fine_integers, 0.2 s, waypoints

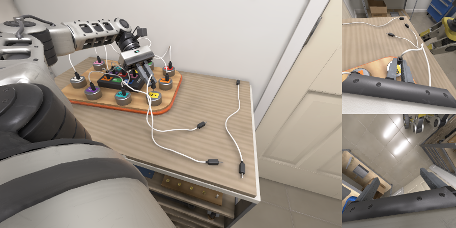R 344 -381 292, 0 0 -100, 0 100 0, 110. L 357 467 127, 0 -78 -63, -100 -1 1, 12. Base. Head 49 44. Camera 95 62 424, 48 55 -69, 75 -66 0
34368,-38090,29165,-15,-31405,-3,11000,35722,46714,12664,16967,-16824,8043,1188,0,0,0,8504,7593

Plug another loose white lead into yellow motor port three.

34298,-38085,29197,-14,-31412,-7,11000,36357,46686,11364,16973,-16822,8090,0,-4,-1,-2,8488,7593
